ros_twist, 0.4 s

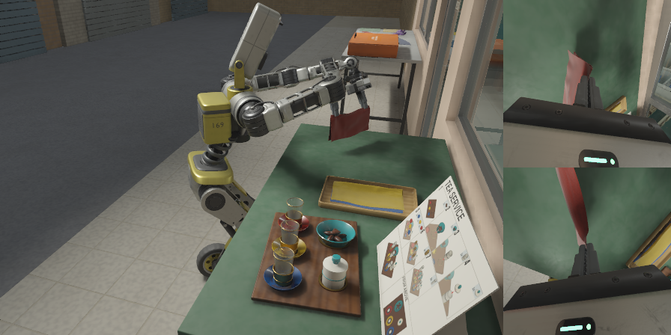R 471 4 181, 17 -24 -96, 31 -91 28, 2. L 647 67 179, 23 -41 -88, 29 -84 47, 2. Base. Camera -312 -1500 755, 23 86 -45, 97 -26 0

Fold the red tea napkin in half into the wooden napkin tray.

right_twist: {linear: {x: 0.000, y: 0.000, z: 0.000}, angular: {x: 0.00, y: 0.00, z: 0.00}}
right_gripper: {position: 0.001}
left_twist: {linear: {x: 0.000, y: 0.000, z: -0.002}, angular: {x: 0.00, y: 0.00, z: 0.00}}
left_gripper: {position: 0.001}
cmd_vel: {linear: {x: 0.000, y: 0.000}, angular: {z: 0.000}}
